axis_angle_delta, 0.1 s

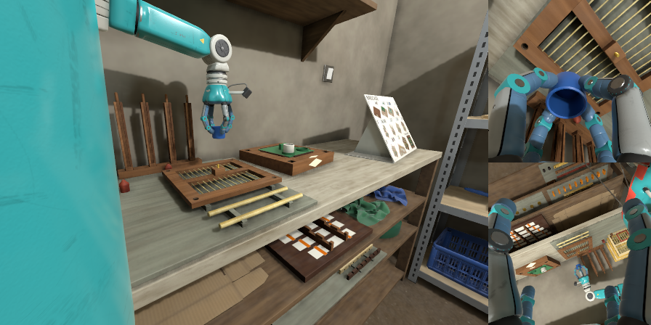R 368 -203 295, -15 62 -77, -39 68 62, 126, tips 0 -73 123, 72 0 123, 0 72 123, -72 0 123. L 406 606 149, 0 0 -100, 4 -100 0, 34, tips 0 22 123, 25 0 123, 0 -26 123, -22 0 122. Base. Head 55 16. Camera 131 77 215, 55 79 -28, 82 -57 0

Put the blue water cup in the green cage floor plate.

right position: 0.0 0.0 0.0; thumb: 0.0 0.0 0.0; middle: 0.0 0.0 0.0
left position: 1.3 -0.4 0.2; rotation: -0.11 -0.15 -0.98 2.3; gripper: 1.9; thumb: 0.0 -1.4 -0.6; index: -1.9 0.0 -0.8; middle: 0.0 1.9 -0.8; ring: 1.7 0.0 -0.8
base: 0.0 0.0 0.0
